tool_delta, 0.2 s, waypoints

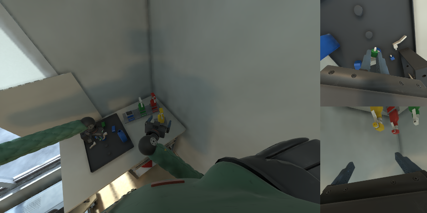R 5 554 374, 28 36 89, -95 0 30, 110. L -470 803 376, 0 100 0, -100 0 2, 15. Base. Camera 902, 0 75 66, 100 0 0

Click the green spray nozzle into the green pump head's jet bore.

R500500499 L473465479500500535495 B500500500
